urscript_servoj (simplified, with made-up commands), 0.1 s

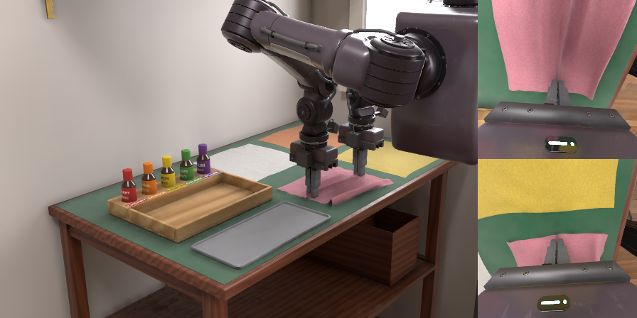R joints 102 49 -122 121 -66 -5 -109, 379 -200 13, 0 0 -100, -100 4 0, 2. L joints 104 6 -121 104 -58 6 94, 388 -2 13, 0 1 -100, -100 4 0, 2. Torso joints 683. Base. Camera -446 1172 598, 64 -70 -33, -74 -67 -3
right: servoj([1.7723, 0.8550, -2.1302, 2.1089, -1.1538, -0.0935, -1.9061])
right: rq_move(250)
left: servoj([1.8146, 0.1123, -2.1191, 1.8220, -1.0193, 0.1064, 1.6330])
left: rq_move(250)
set_torso([0.683])
set_base([0.000, 0.000, 0.0000])

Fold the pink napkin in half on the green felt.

right: servoj([1.7759, 0.8583, -2.1287, 2.1110, -1.1574, -0.0882, -1.9071])
right: rq_move(255)
left: servoj([1.8173, 0.1155, -2.1178, 1.8248, -1.0208, 0.1066, 1.6333])
left: rq_move(255)
set_base([0.000, 0.000, 0.0001])
